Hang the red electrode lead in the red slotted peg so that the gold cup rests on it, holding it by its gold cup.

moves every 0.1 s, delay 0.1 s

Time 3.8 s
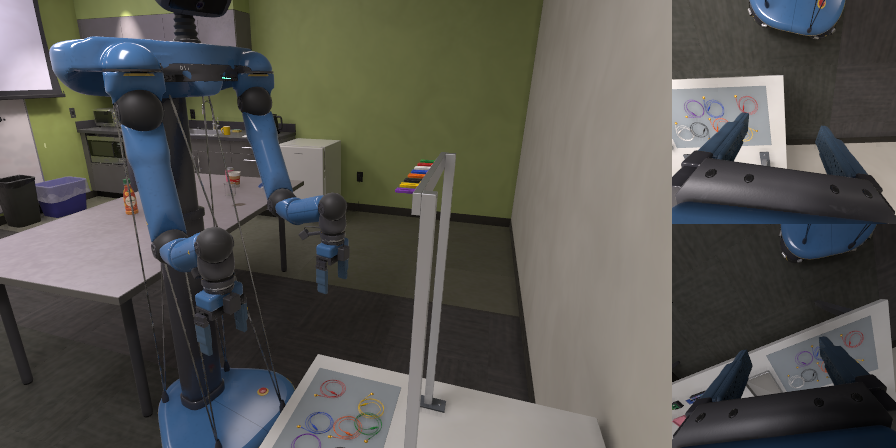C519 R436640445500600500553500585094e387607503 L496640511500600500553500585094e453598576

hold
B502504506
B505512521
B509523537
B511529547
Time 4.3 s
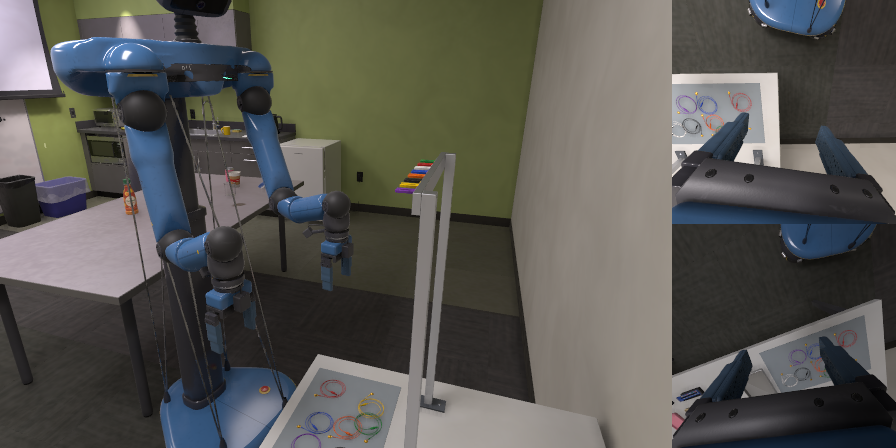C519 R444640448501600500549499587094e391607505 L501639518501600501549499587094e455598580

B511529547
B509523538
B505512520
L493497495
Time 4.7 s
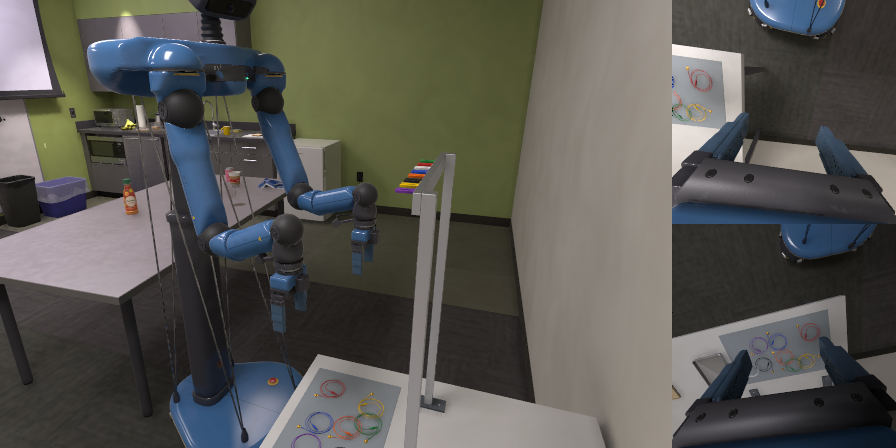C519 R472640468499600499538501593094e412607514 L520641544499600499538501593094e464598598

R492501493
hold
hold
hold
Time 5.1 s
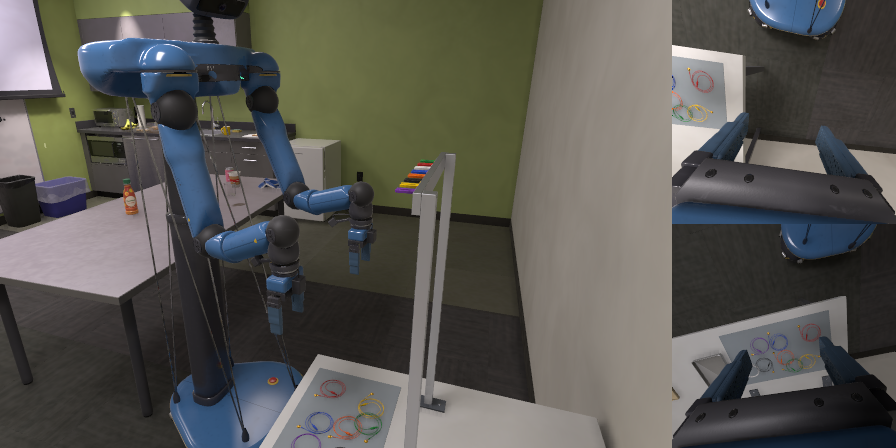C519 R469640465501600500538500593094e412607515 L517639541500600500538499593094e464598599

hold
hold
hold
hold
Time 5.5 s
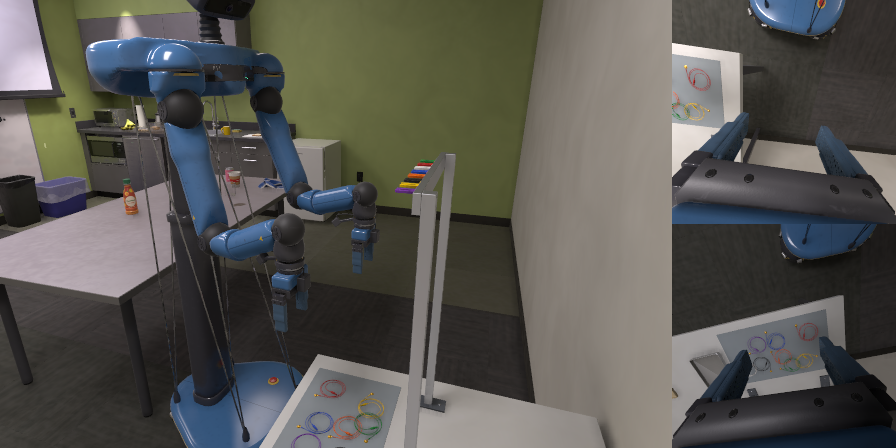C519 R471640467500600500537501593094e413607515 L519640543500600500537500593094e465598599

R502510500500499500460 B500500500
R509521504500499500460
R514531508500499500460
R515538508500498500460
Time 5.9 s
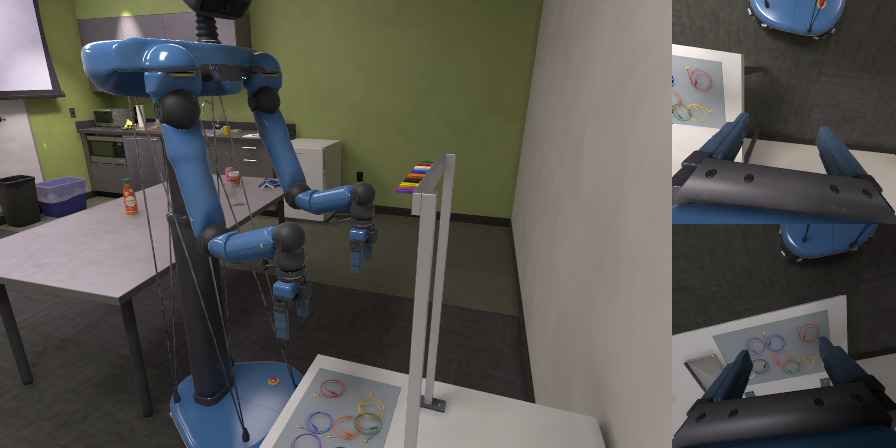C519 R473646467500600500537500593085e413607516 L518640542500600500538500593094e464598599

R513542507500497500460
R511543505500498499465
R509544504500498499500
R509544504500498499500
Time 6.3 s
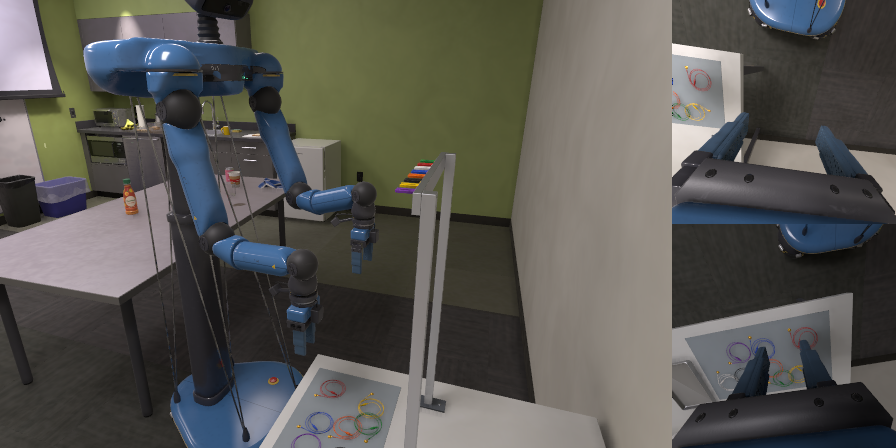C519 R479666470500600500533500594036e414607517 L518640542500600500537500593094e465598599

R508544503500498499500
R506542502500497500500
R503534502
R501524501
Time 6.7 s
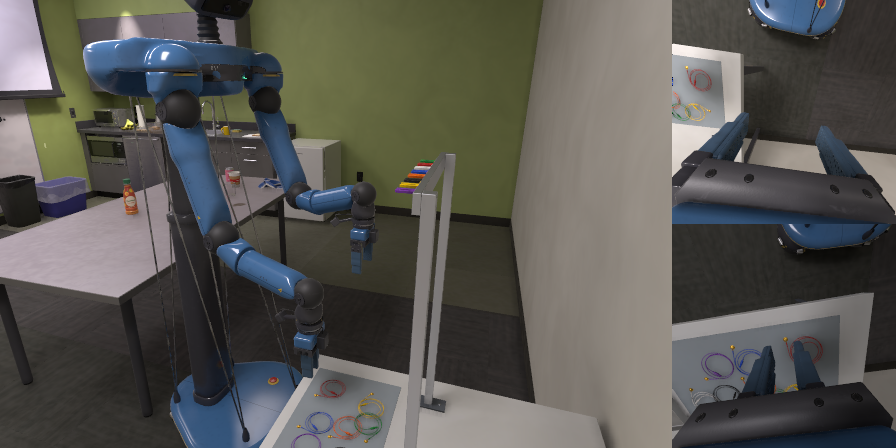C519 R482685471499600501530499596028e418605515 L518640542500600500537500593094e465598599

R500513500
hold
hold
hold
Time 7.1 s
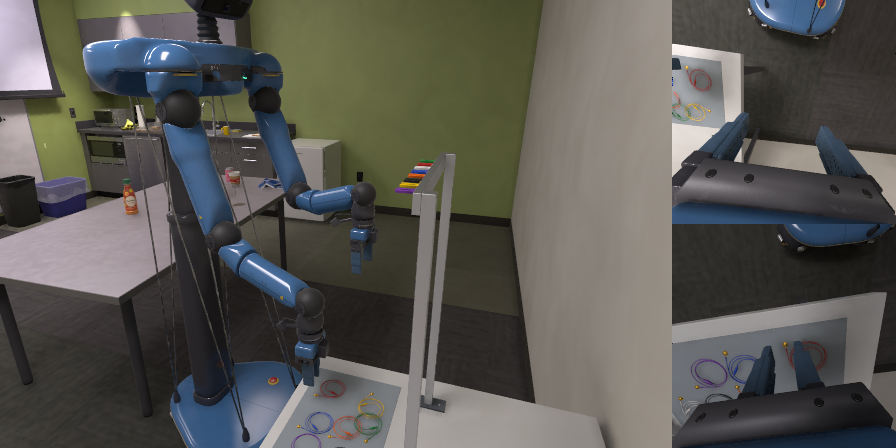C519 R482690471500600501530499596028e420605514 L518640542500600500538500593094e465598599

R500509499500498500487
R500518497500496501500
R500521497501496502500
R500521498501497502500
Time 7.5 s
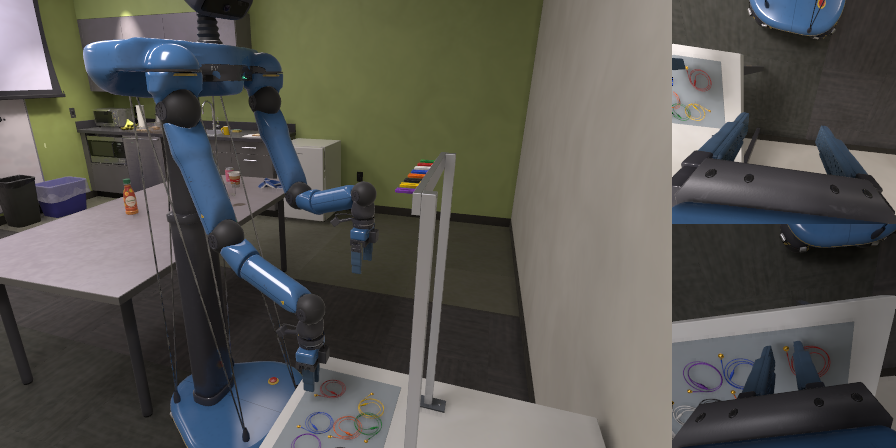C519 R482695471499600501526500597028e422603512 L518640542500600500537500593094e465598599

R500516500
R500510501
R499506501
R499504500
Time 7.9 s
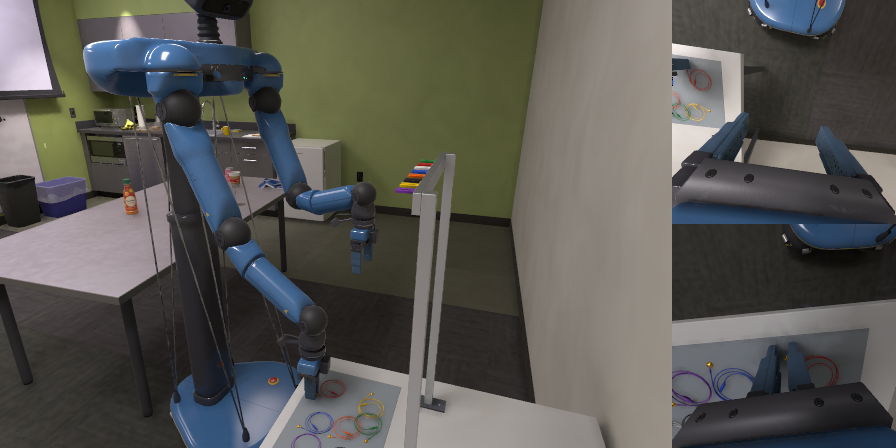C519 R482702471497600502524499597015e428600508 L518640542500600500538500593094e465598599

R500503500
R500503500500500501500
hold
R499503500500500500491
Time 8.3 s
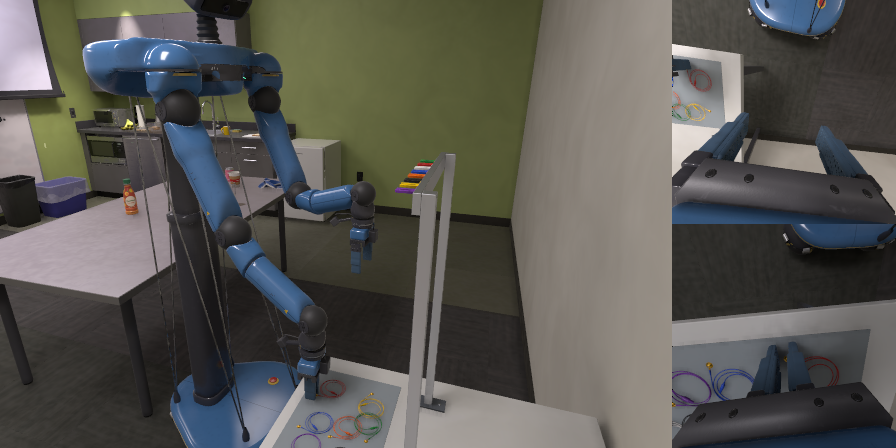C519 R482702471497600501524500597015e429599508 L518640542500600500538500593094e465598599

hold
hold
hold
hold
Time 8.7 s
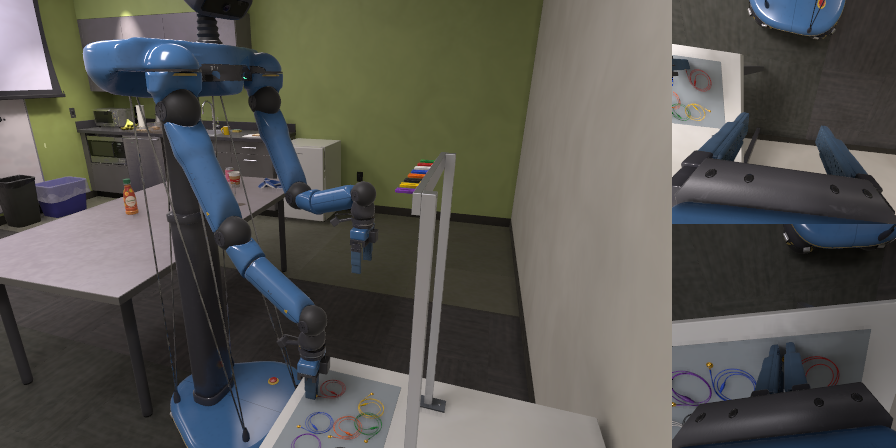C519 R482702471497600501524500597009e428600508 L518640542500600500537500593094e465598599

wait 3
R502497501503503500500
R504489501506506499500
R508477500509510497500
R508470503512513496500
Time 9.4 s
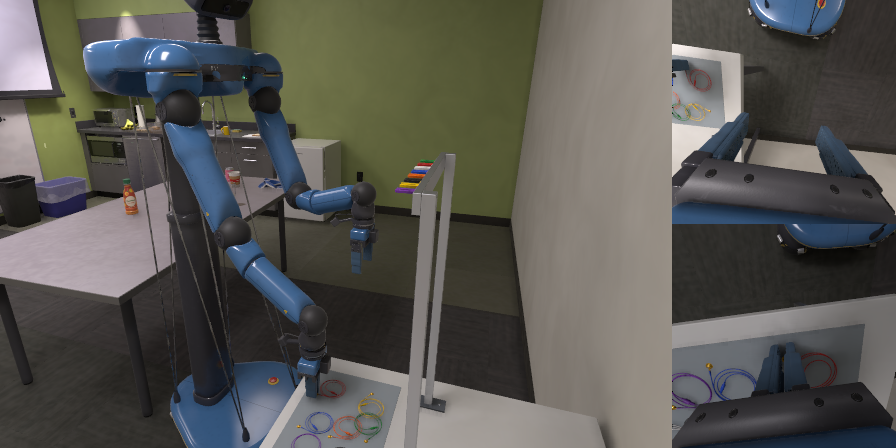C519 R483700471498600505528496596009e428600507 L518640542500600500537500593094e465598599

R508467504513514496500
R508468504513513496500
R508467504513513496500
R508467505513514496500
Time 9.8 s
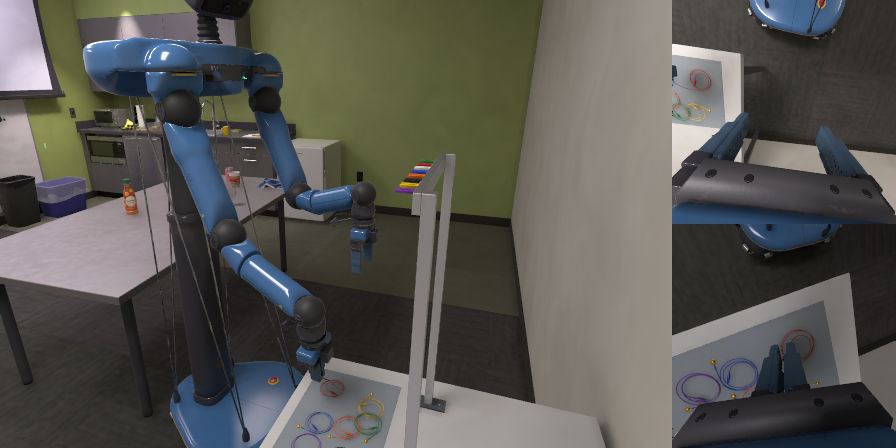C519 R487686472507597523546476586009e425601506 L518640542500600500537500593094e465598599

R508466505513514496500
R507465504513513496500
R507464504513513496500
R506463503513513496500
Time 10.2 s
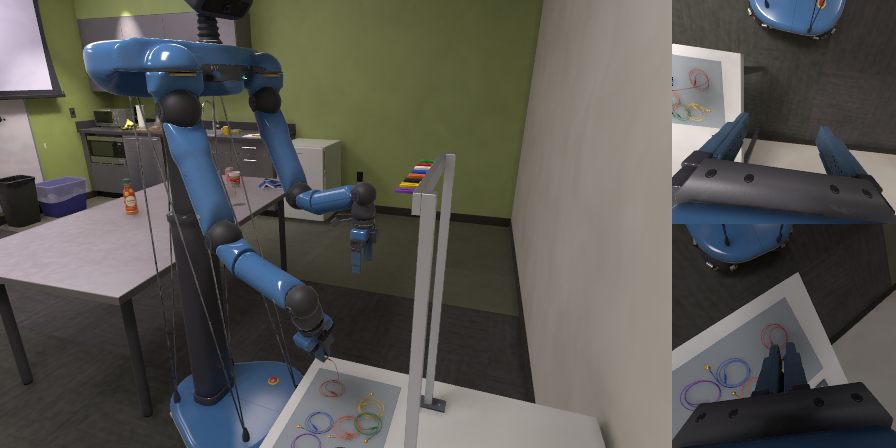C519 R490671474519590539560458568009e422601505 L518640542500600500537500593094e465598599

R505462503513513496500
R505462502513514496500
R504463502513514496500
R503463501513514496500
